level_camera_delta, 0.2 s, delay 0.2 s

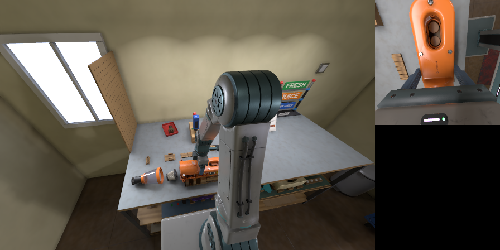R 68 634 397, -3 100 -1, 15 0 -99, 83. Base. Head -10 40. Camera 1528, 0 64 76, 100 0 0

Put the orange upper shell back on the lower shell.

R501510499501500501490 B500500500 E500500
